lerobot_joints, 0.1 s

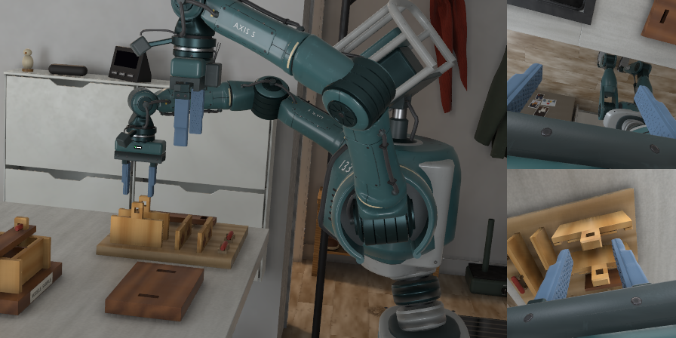R joints 116 23 -125 57 -57 84 -65, 597 -228 1065, 0 0 -100, 100 0 0, 48. L joints -12 138 38 82 137 -109 22, 378 335 1313, 0 0 -100, 0 -100 0, 110. Torso joints 403. Base. Camera 124 1651 1545, 11 -97 -21, -99 -12 7
{"right_j1.pos": 115.7, "right_j2.pos": 23.5, "right_j3.pos": -125.3, "right_j4.pos": 57.3, "right_j5.pos": -57.3, "right_j6.pos": 83.8, "right_j7.pos": -65.4, "right_grip.pos": 43, "left_j1.pos": -11.9, "left_j2.pos": 137.8, "left_j3.pos": 37.6, "left_j4.pos": 82.3, "left_j5.pos": 136.7, "left_j6.pos": -109.3, "left_j7.pos": 22.4, "left_grip.pos": 100, "t1.pos": 402.8, "forward.pos": 0.0, "left.pos": 0.0, "turn_left.pos": 0.0}

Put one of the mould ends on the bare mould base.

{"right_j1.pos": 114.1, "right_j2.pos": 23.6, "right_j3.pos": -125.7, "right_j4.pos": 58.4, "right_j5.pos": -58.2, "right_j6.pos": 81.8, "right_j7.pos": -64.2, "right_grip.pos": 43, "left_j1.pos": -12.0, "left_j2.pos": 137.8, "left_j3.pos": 37.6, "left_j4.pos": 82.2, "left_j5.pos": 136.7, "left_j6.pos": -109.3, "left_j7.pos": 22.3, "left_grip.pos": 100, "t1.pos": 402.8, "forward.pos": -0.1, "left.pos": -0.2, "turn_left.pos": 0.0}
